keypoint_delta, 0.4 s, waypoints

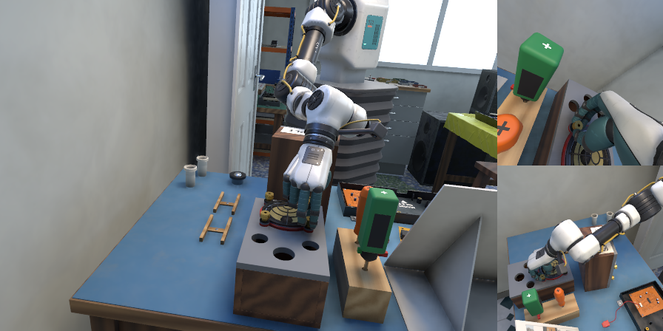R 140 321 566, 0 100 0, -40 0 -92, 4, tips 13 38 123, 24 57 125, 6 57 124, -10 40 63, -21 39 57. Base. Camera 456, 2 36 93, 100 -7 0

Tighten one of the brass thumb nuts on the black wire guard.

R500500500502500494498500506t505515495i498490497m501493497r500500496l501500497 B500500500
